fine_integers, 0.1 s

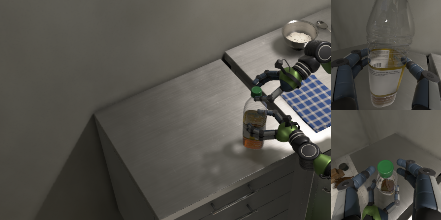R 595 -90 272, 84 16 -52, 20 -98 3, 47, tips 0 -33 145, 12 32 147, -12 32 147. L 595 -87 126, 97 -23 0, -23 -97 -1, 68, tips 0 42 145, 12 -43 147, -12 -43 147. Camera 406 1217 1609, 26 -63 -73, -95 -29 -8
59463,-8990,27166,-26547,-2889,-15050,4747,0,-3263,14503,1151,3206,14666,-1152,3183,14683,59526,-8719,12615,20965,-2526,21039,6795,0,4239,14484,1152,-4270,14654,-1151,-4261,14653

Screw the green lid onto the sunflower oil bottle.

59554,-9082,27267,-25560,-5682,-13483,4759,0,-3252,14506,1152,3176,14661,-1151,3212,14674,59501,-8715,12444,21001,-2515,20992,5331,0,2312,14228,1151,-2543,14453,-1152,-2745,14469
